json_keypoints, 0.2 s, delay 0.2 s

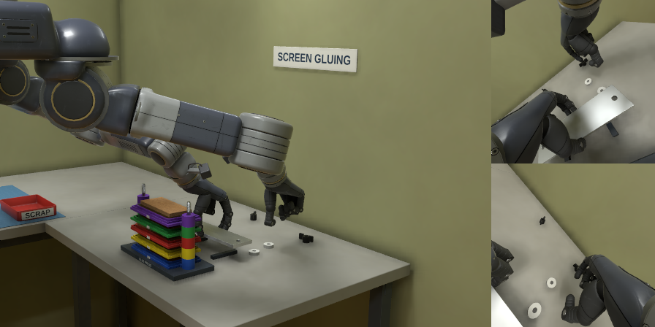R 612 -101 65, 0 0 -100, 94 34 0, 20, tips 17 23 107, 17 71 107, 6 44 74, -10 40 66, -21 39 60. L 492 0 49, 0 0 -100, -100 -5 0, 51, tips 15 -14 124, 23 -80 125, 6 -80 125, -10 -41 59, -21 -40 53. Base. Camera -307 -1133 500, 61 77 -20, 79 -62 2
{"right": {"points": [612.8, -101.5, 184.9, 593.7, -108.0, 65.0, 631.1, -94.5, 64.9], "thumb": [16.9, 22.6, 106.6], "index": [16.7, 71.3, 107.4], "middle": [6.1, 43.7, 74.4], "ring": [-9.6, 40.0, 66.2], "little": [-21.3, 38.7, 60.0]}, "left": {"points": [492.0, -0.1, 169.4, 456.9, -1.8, 49.3, 527.4, 1.6, 49.4], "thumb": [15.3, -14.0, 124.5], "index": [23.3, -79.6, 125.1], "middle": [6.3, -79.6, 125.2], "ring": [-9.6, -40.6, 58.5], "little": [-21.4, -40.4, 53.3]}, "base": [0.0, 0.0, 0.000]}

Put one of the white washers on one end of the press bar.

{"right": {"points": [612.1, -100.9, 184.0, 593.1, -108.1, 64.1, 630.2, -93.3, 64.0], "thumb": [17.1, 22.7, 106.5], "index": [17.1, 70.5, 107.9], "middle": [6.5, 43.7, 74.4], "ring": [-10.0, 40.0, 66.0], "little": [-21.1, 38.5, 59.8]}, "left": {"points": [492.0, 1.3, 178.7, 464.3, -0.1, 58.6, 520.2, 2.6, 58.7], "thumb": [17.1, -38.6, 119.3], "index": [22.5, -67.9, 123.5], "middle": [5.5, -66.9, 122.2], "ring": [-10.2, -43.5, 55.6], "little": [-21.4, -41.6, 51.0]}, "base": [-0.1, 0.1, 0.000]}
